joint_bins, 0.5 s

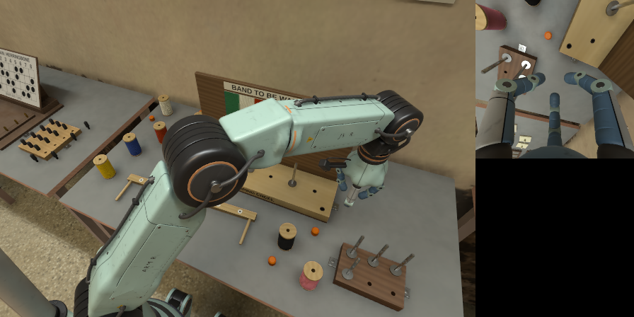R joints 43 27 69 8 77 -37, 419 -373 181, 1 1 -100, 99 -13 1, 35, tips 0 -26 146, 22 13 146, -22 13 146. Torso joints 192. Base. Camera -34 -297 753, 59 31 -75, 42 -90 -4

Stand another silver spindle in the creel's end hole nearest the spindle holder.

163 162 83 131 146 115 64 128 128 128 128 128 128 128 128 128 128 128 128 128
